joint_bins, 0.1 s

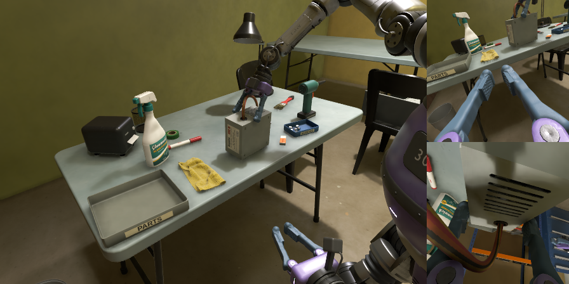R joints 2 111 -39 108 -35 23 113, 409 -502 157, 48 32 -82, -59 81 -4, 85. L joints 29 32 -73 90 -3 25 -140, 421 -34 69, 26 -96 3, -96 -26 0, 14. Torso joints 228. Camera 582 389 548, -5 -88 -48, -99 9 -7

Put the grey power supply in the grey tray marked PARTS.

128 128 128 128 128 128 128 197 128 128 128 128 128 128 128 35 128
